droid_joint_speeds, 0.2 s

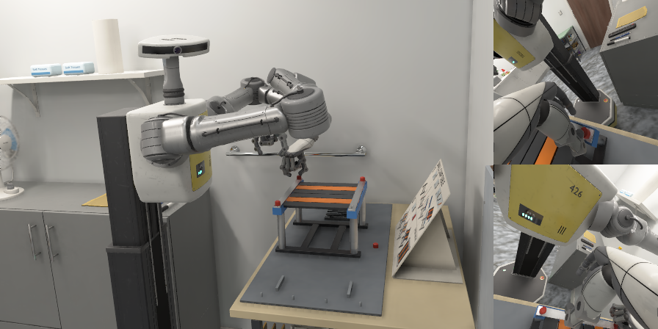R joints 95 29 -59 120 131 -73 -48, 323 101 351, 0 0 -100, -93 37 0, 39, tips 13 13 128, 16 89 130, 7 47 80, -11 43 71. L joints 48 96 -53 128 129 -85 -101, 366 388 202, 1 1 -100, 79 62 1, 17, tips 16 -27 125, 17 -74 123, 7 -47 80, -11 -44 71. Torso joints 755. Base. Camera 578 -1435 687, -21 95 -23, 98 20 -6

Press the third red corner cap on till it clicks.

[-0.01, 0.02, 0.00, 0.02, 0.00, 0.01, 0.00, 0.62, 0.000, 0.000, 0.000, 0.000, 0.000, 0.000, 0.000, 0.000, 0.000, 0.000, 0.000, 0.000, 0.15, -0.15, 0.07, -0.07, 0.06, -0.12, 0.19, 0.79, 0.000, 0.005, 0.003, 0.000, 0.000, 0.000, 0.000, 0.000, 0.000, 0.000, 0.000, 0.000, 0.002, 0.000, 0.000, 0.00]
